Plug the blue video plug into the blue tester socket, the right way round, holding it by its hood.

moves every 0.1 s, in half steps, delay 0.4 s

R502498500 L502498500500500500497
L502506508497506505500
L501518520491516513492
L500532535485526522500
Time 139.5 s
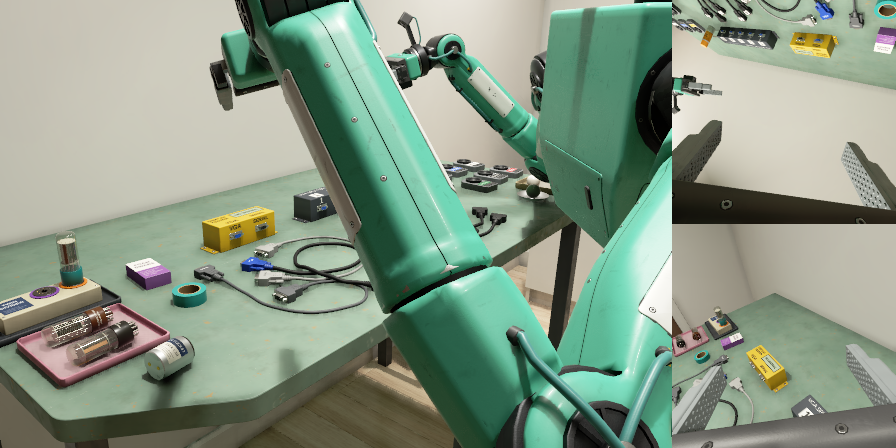C519 R508535564409529471470501595110e628580588 L482523418484540590406522474110e531567319

L498544550480534529486
L497548556477538534500
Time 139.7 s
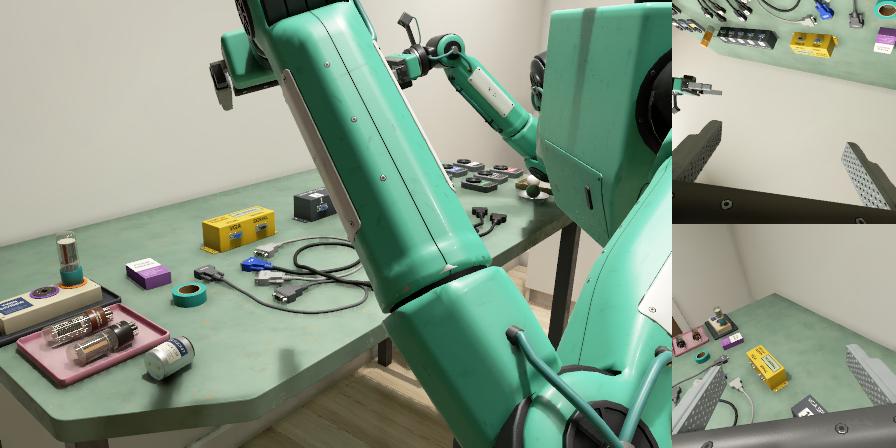C519 R508535564409529471470502595110e628580588 L482524419485540590405521475110e531567320

L497550556475540535495
L499550554475540535500
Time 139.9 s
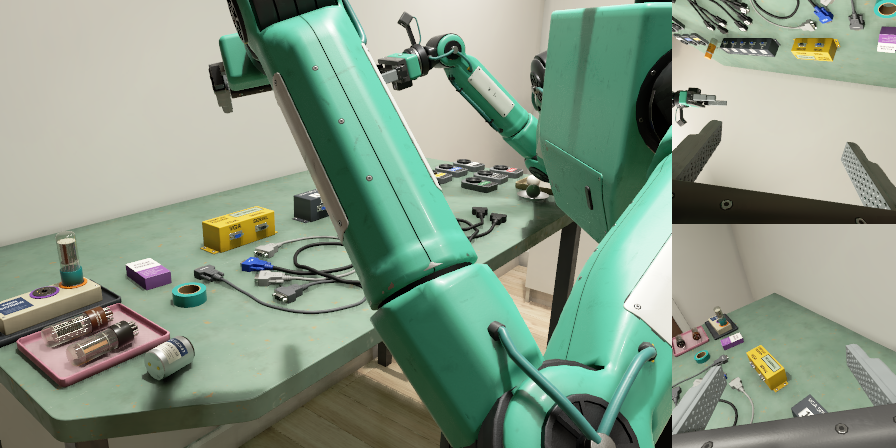C519 R508535564409529471470502595110e628580588 L481527423490544589402512483110e528568323

L497552554475540535495
L496550552475540535500
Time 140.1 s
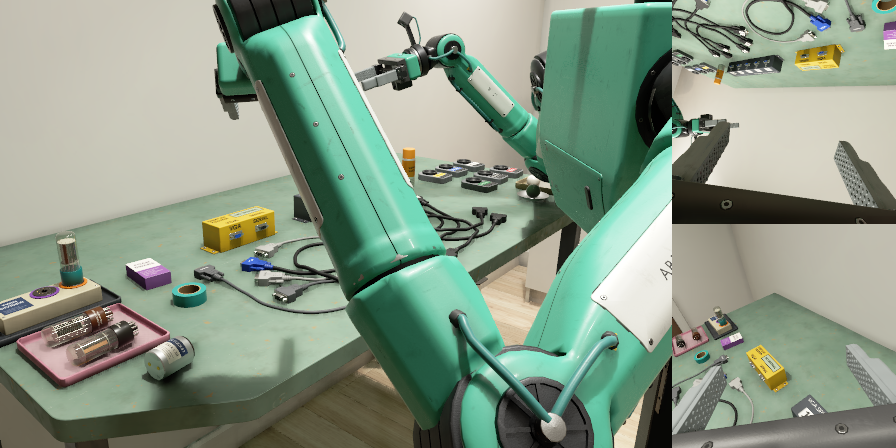C519 R508535564409529471470502595110e627580588 L481533429497551586400499497096e523568328

L494550551475538535494
L494550551475538535500
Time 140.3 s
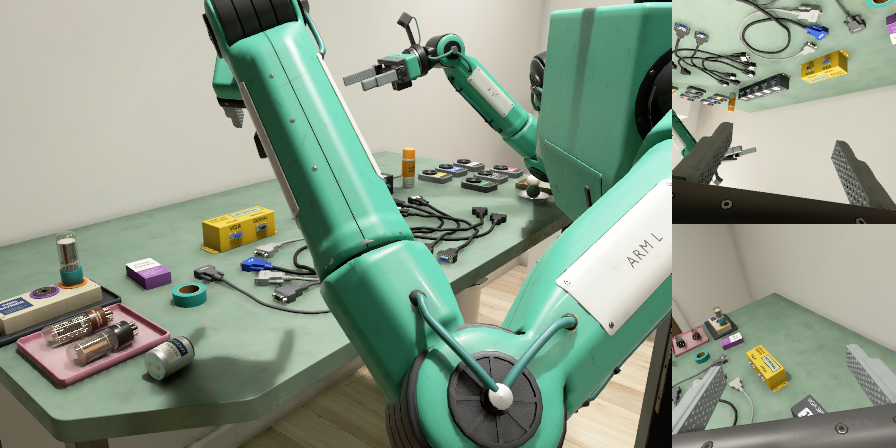C519 R508535564409529471470502595110e627580588 L480538435503559581402486513091e519567334

L494550551475540535495
L492548551475540535500
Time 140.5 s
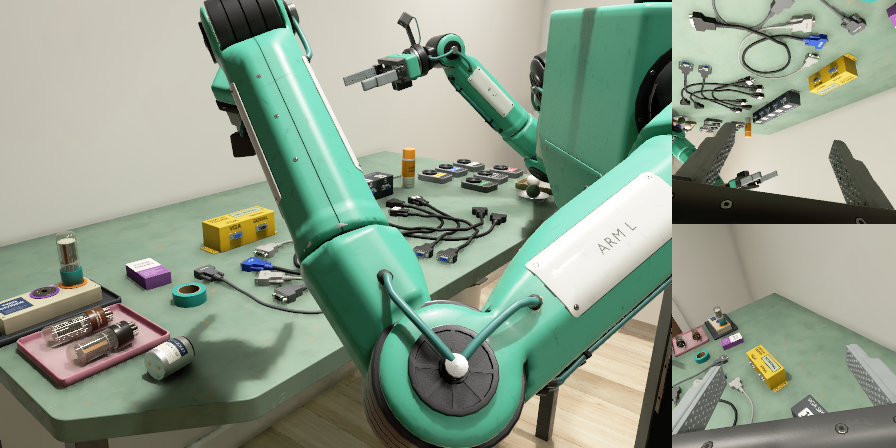C519 R508535564409529471470502595110e627580588 L479544441507567574407476529086e515565340

L492548551477540534494
L492548551477538534500
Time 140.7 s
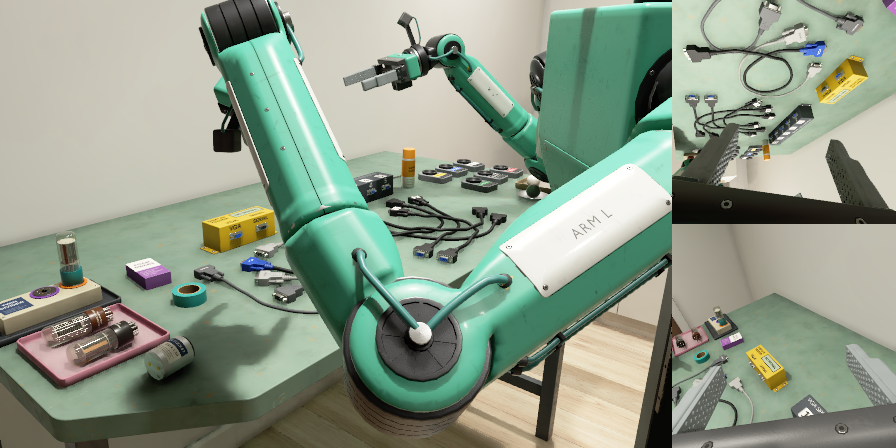C519 R508535564409529471470502595110e628580588 L478550447508574567417468545080e511563345

L490548552475538535495
L490548552475540535500
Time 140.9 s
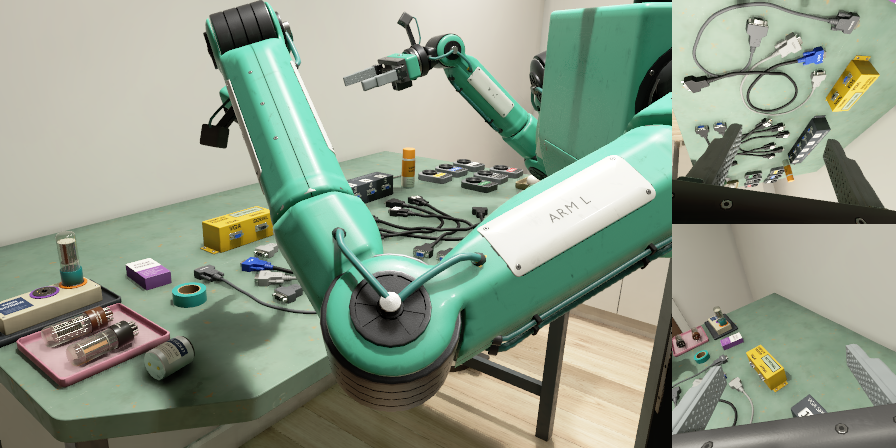C519 R508535564409529471470502595110e628580588 L477556453507581558429463560075e508561352

L487548550475540535495
L487546550477540534500
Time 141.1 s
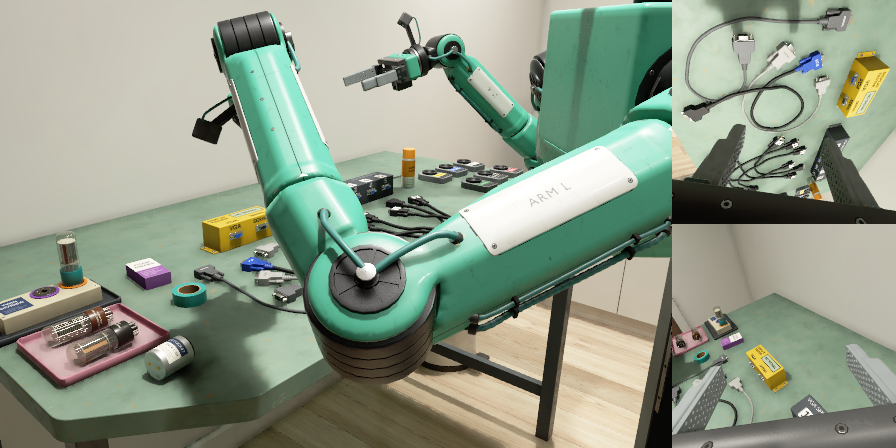C519 R508535564409529471470502595110e628580588 L476561459505586550444461573069e505559357

L488546552477540534494e488486561
L488546552476540537500e490486562
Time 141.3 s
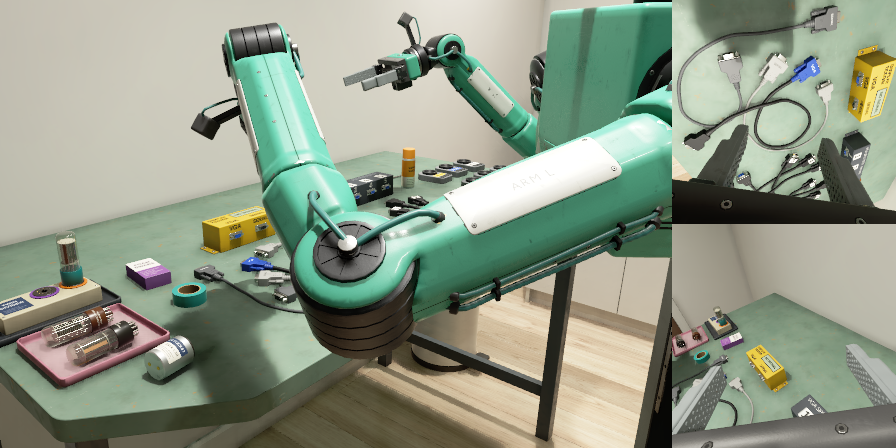C519 R508535564409529471470502595110e628580588 L475567465501591541461462584064e502556364

L486546551476538537495
L482550544477538534500
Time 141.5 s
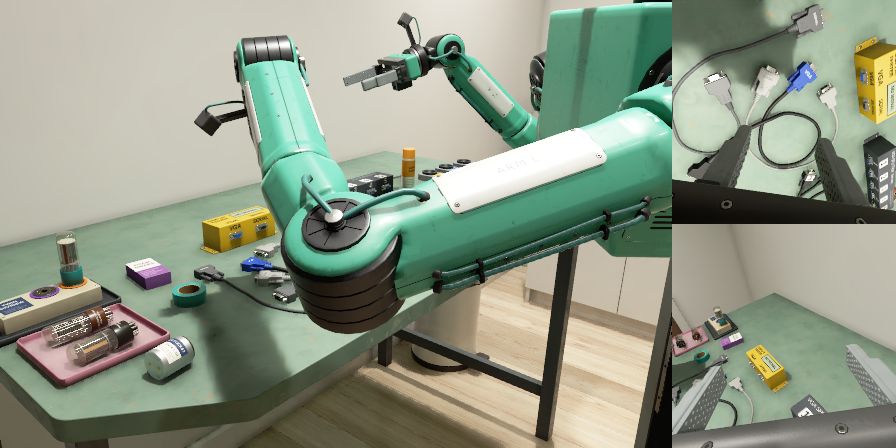C519 R508535564409529471470502595110e627580588 L473572470494594533479466592059e501554370

L477558532477540534497
L474556519481536531500
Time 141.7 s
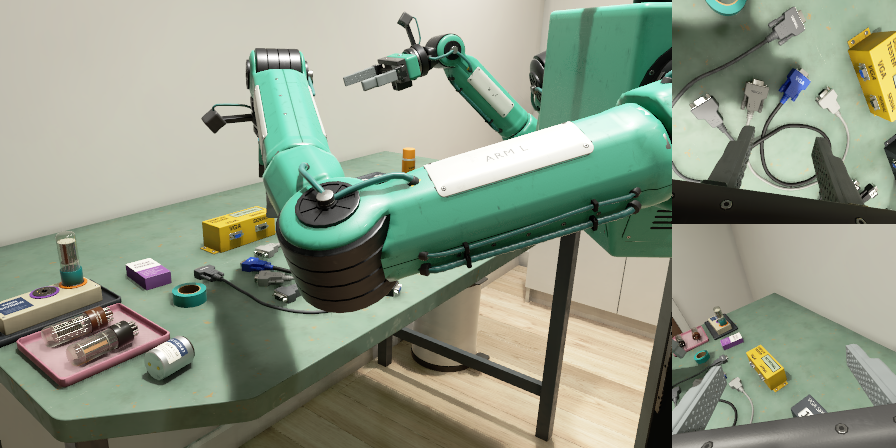C519 R508535564409529471470502595110e627580588 L472578476486596526498474596053e499552377

L478544510485526524500
L488526501491516514500
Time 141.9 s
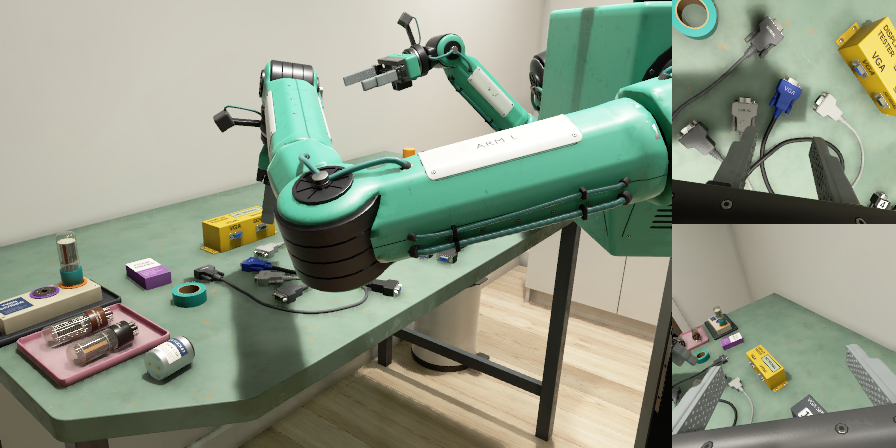C519 R508535564409529471470502595110e628580588 L469583482477595520515483597048e499550382

L498510499
hold
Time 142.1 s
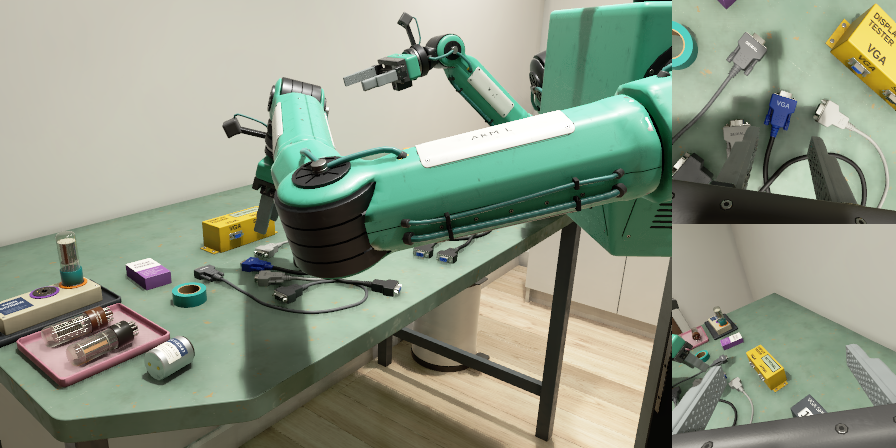C519 R508535564409529471470502595110e628580588 L466590484469594516530494595045e499550385

hold
hold
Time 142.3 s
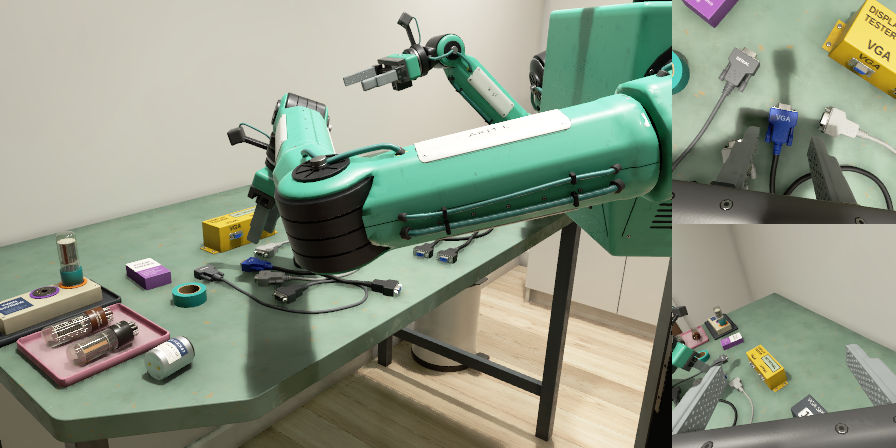C519 R508535564409529471470502595110e628580588 L465594485464592514537500593045e499550386

hold
hold
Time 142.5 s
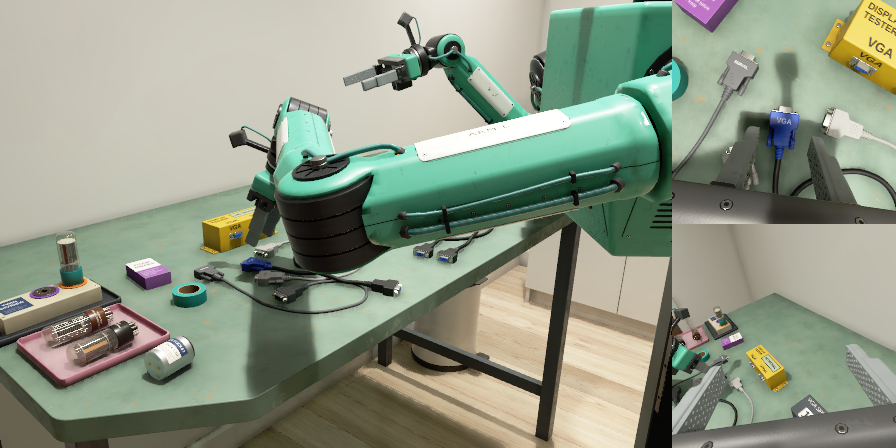C519 R508535564409529471470502595110e628580588 L465594485464592515537500593045e499550386

L503496497
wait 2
L500500498
L496510499500498500500
L492522502
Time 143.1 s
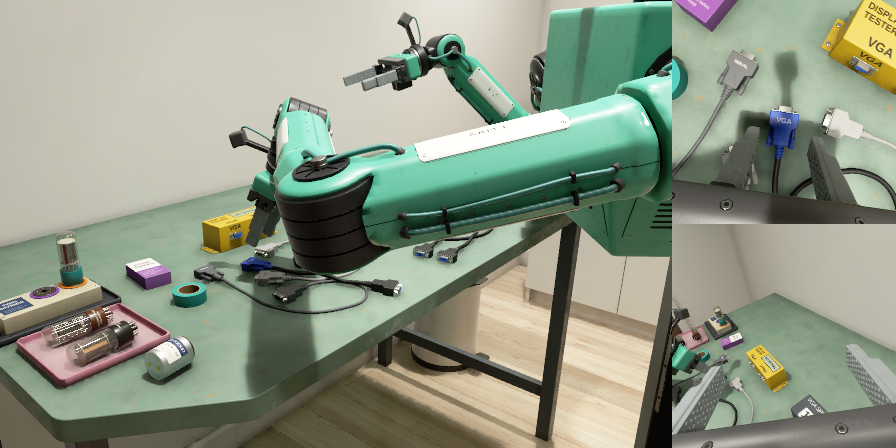C519 R508535564409529471470502595110e628580588 L465594485464592515537500593045e499550386

L488534503500496500500
L484540504e507524513
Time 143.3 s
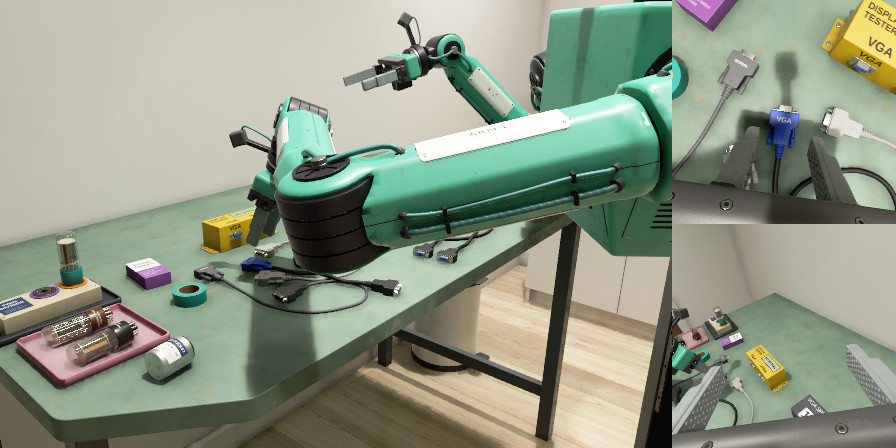C519 R508535564409529471470502595110e628580588 L465594485464592515537500593045e499550386

L484538504e507524513
L488530503e505516511
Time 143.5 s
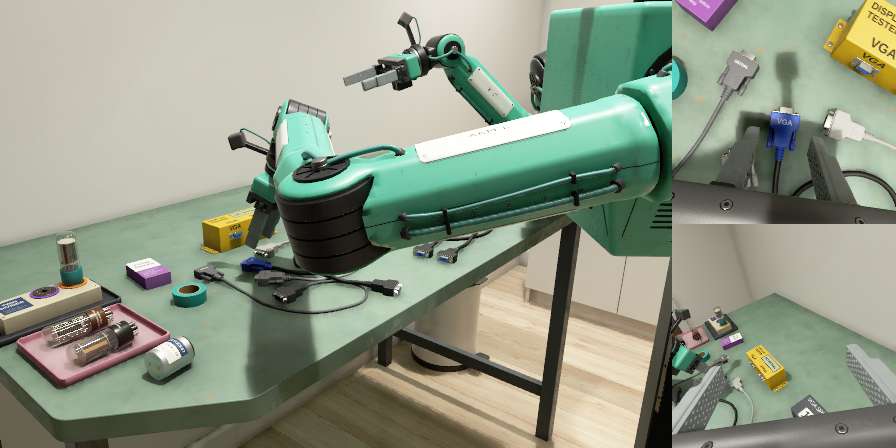C519 R508535564409529471470502595110e628580588 L464596485464592514536500593045e499551386

L492520502e504512509
L496514501
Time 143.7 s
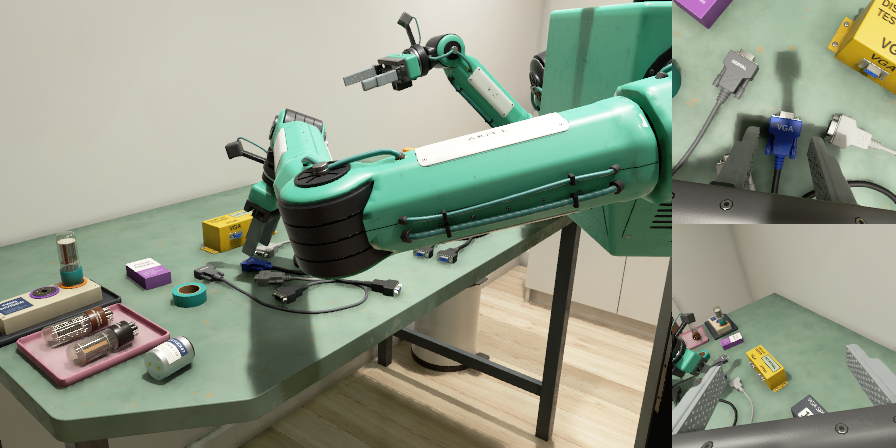C519 R508535564409529471470502595110e628580588 L462601485464592514535500594045e499553387

L498508499
hold
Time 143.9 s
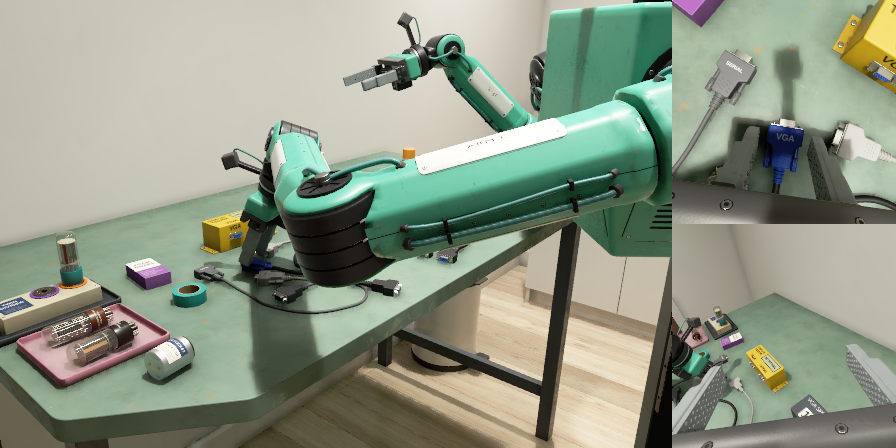C519 R508535564409529471470502595110e627580588 L460605486464592514535500594045e500555388

hold
hold
